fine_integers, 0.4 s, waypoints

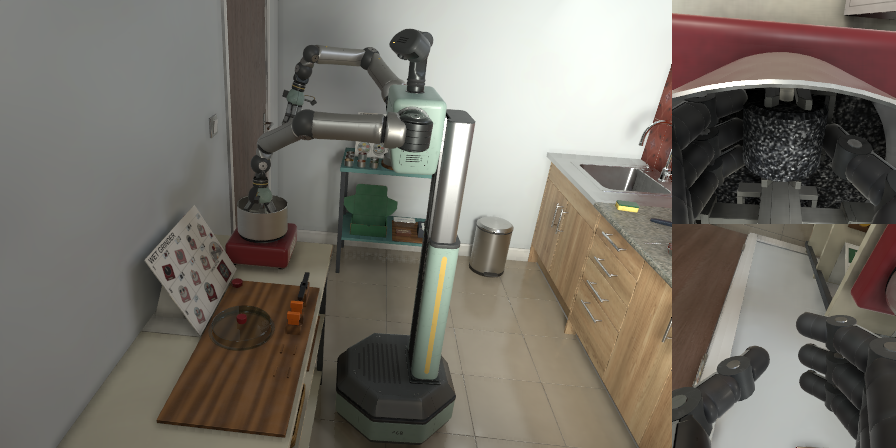R 554 -395 466, 27 9 -96, -28 96 1, 19, tips 0 -19 145, 23 17 147, 0 18 147, -23 17 146. L 610 42 170, 1 11 -99, 100 -6 0, 49, tips 0 33 144, 23 -33 146, 0 -33 147, -23 -32 146. Base. Camera 288 1808 1016, 1 -90 -43, -100 -4 5
55398,-39520,46584,-4008,28333,709,1918,0,-1929,14500,2303,1730,14652,0,1759,14651,-2303,1742,14629,60983,4167,17035,-22328,-20984,-1294,4898,0,3336,14433,2303,-3272,14642,0,-3332,14665,-2303,-3208,14626,0,0,0

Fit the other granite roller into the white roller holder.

55410,-39519,46580,-3886,28338,611,1949,0,-1944,14496,2303,1719,14657,0,1789,14660,-2303,1737,14617,61024,4181,16988,-22331,-20997,-1317,5148,0,3456,14435,2303,-3379,14642,0,-3439,14667,-2303,-3316,14627,-5,-7,-3
